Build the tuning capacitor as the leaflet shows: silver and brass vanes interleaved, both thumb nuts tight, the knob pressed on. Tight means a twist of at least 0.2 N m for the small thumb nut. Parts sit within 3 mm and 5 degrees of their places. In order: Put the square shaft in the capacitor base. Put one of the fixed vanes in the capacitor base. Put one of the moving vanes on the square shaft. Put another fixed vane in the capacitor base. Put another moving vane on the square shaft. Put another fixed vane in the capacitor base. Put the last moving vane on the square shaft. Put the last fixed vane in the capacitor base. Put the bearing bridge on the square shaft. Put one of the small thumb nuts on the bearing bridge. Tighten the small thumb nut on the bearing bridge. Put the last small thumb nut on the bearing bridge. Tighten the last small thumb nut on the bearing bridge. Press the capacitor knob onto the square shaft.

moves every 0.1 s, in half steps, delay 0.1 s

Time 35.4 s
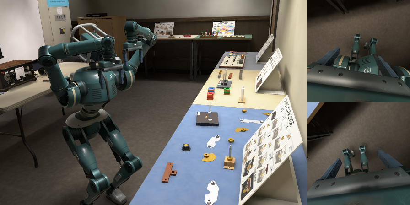C519 R443594583500600500431500427110e369552578 L467582657500600499431500427110e491553723

hold
R500498500 L500498500
R500490500e500490500 L500490500e500490500
R500480500e500480500 L500480500e500480500
R500472500e500470500 L500472500e500470500
R500464500e500464500 L500466500e500464500
R500456500e500460500 L500456500e500460500
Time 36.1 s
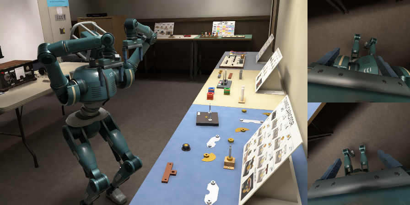C519 R443589583500600500431500428110e369546578 L467576657500600499431500427110e490547723

R500450500e502458501 L500448500e498458496
R500454500e502458501 L500454500e498458499
R500458500e500458500 L500458500e500460500
R500460500e500458500 L500460500e500460500
R500458500e500460500 L500460500e500460500
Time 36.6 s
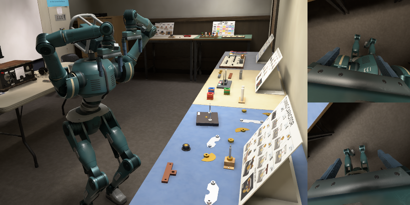C519 R443576583500600500431500428110e369534579 L467563657500600499431499427110e490535723

R500462500e500460500 L500462500e500460500
R500462500e500460500 L500460500e500460500
R500462500e500460500 L500462500e500460500
R500458500e500460500 L500460500e500460500
R500460500e500460500 L500460500e500460500
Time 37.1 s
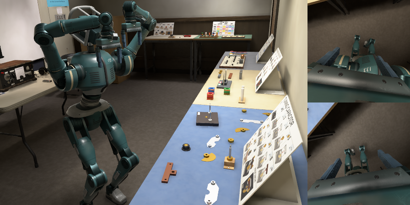C519 R443564583500600500431500428110e369523579 L467551657500600499431500427110e490524723

R500460500e500460500 L500460500e500460500
R500462500e500460500 L500462500e500460500
R500460500e500460500 L500460500e500460500
R500458500e500460500 L500458500e500460500
R500458500e500460500 L500458500e500460500
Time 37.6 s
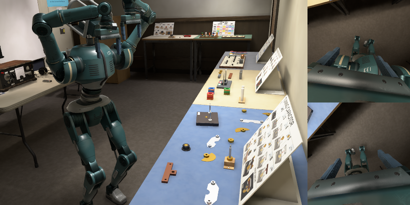C519 R443552583500600500431500428110e369512579 L467540657500600499431499427110e490513723

R500462500e500460500 L500460500e500460500
R500462500e500460500 L500462500e500460500
R500462500e500460500 L500464500e500462500
R500462500e500462500 L500462500e502462501
R500462500e501462498 L500462500e500460500
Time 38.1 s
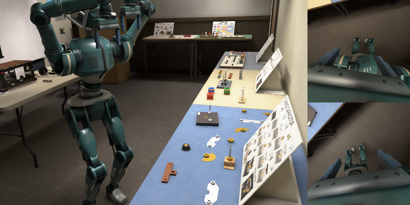C519 R443541583500600500431500428110e369501579 L467529657500600499431500427110e490502723

R500462500e500462500 L500462500e500460500
R500464500e500462500 L500464500e502462501
R500470500e498462499 L500470500e503462502
R500480500e498470496 L500480500e503472502
L500490500e502486501
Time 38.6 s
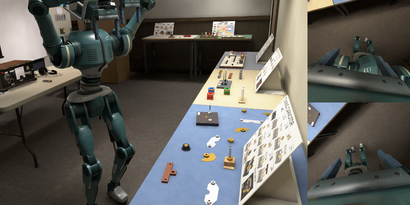C519 R443533583500600500431500427110e369491578 L467521657500600499431500427110e491492723

R500498500
hold
hold
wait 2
B502499500
L500500500 B508496499
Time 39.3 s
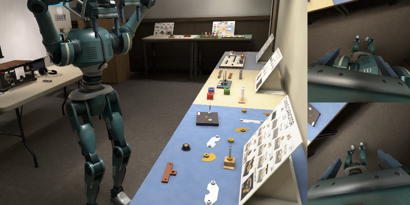C519 R443533583500600500431500428110e369490578 L467520657500600499431499427110e491491723

B515492498
B523488497
B530484496
B537480495
B542477494
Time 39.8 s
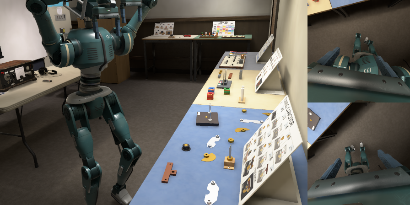C519 R446532570500600500430500428110e372490563 L471520644500600499430499428110e496491707

B547475494
B552472493
B556470493
B558469492
B559468492
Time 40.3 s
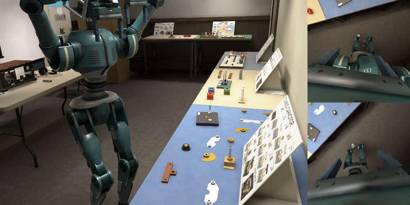C519 R454533534500600500428500430110e379490532 L480520607500600499428500430110e507491673

B560468492
B560468492
B559468492
B557469493
B554471493
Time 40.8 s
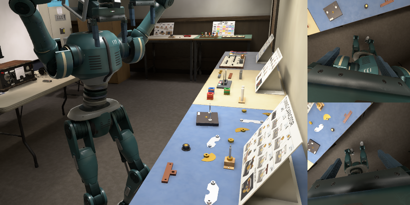C519 R460533496500600500426500433110e386490497 L489520569500600500426500432110e518491633

B550473493
B545476494
B539479495
B533483496
B526486497
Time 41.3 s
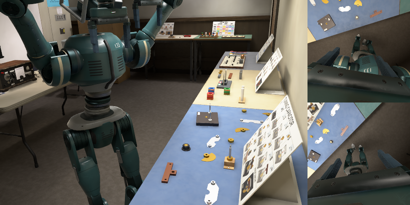C519 R465533469500600500425500434110e390490471 L495520541500600500425500434110e525491605

B520490497
B512494498
B505497499
hold
hold
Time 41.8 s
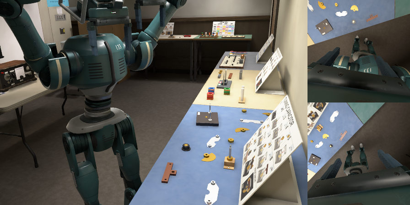C519 R466533462500600500424500435110e391490465 L497520534500600500424500434110e527491598

hold
hold
L510516493500498500460e515512493
L522534486500496500460e532524486
L538556478500494500460e535530489
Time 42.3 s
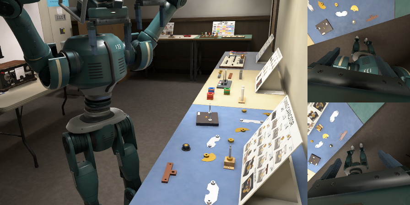C519 R465533463500600500424500435110e391490465 L498523533500600499425500434100e530494596

L547574473500490500460e534530495
L552582469500490500460e532532494
L554582467500490500460e531532491
L554584467500490500461e530532490
L555584468500490500500e528532488
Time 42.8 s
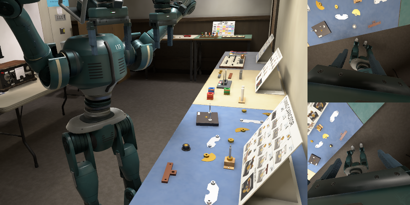C519 R465533462500600500424500435110e391490465 L513546524500600500432500427051e539503594

L555584468498490499500e527532487
L554582467498490499500e523532485
L554582467500490500500e523532479
L554582467500488500500e521530478
L555584466497488500500e519530477
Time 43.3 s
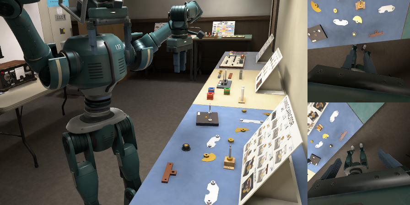C519 R465532462500600500424500435110e391490465 L527568517500600501439500421030e546512588

L552584466498490499500
L554584467498490499500
L555584466498490499500
L555584466500490500500
L555584466500488500500e509534460
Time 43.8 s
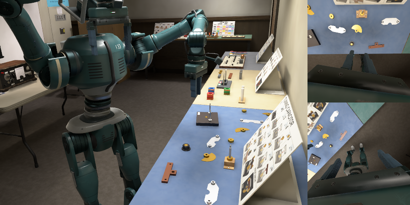C519 R465533462500600500424500435110e391490465 L544594507500600501448500415030e551522579

L553582464497488500500
L553582464498490499500e513556462
L555584466498490499500
L553584464498490499500
L552580466498490499500
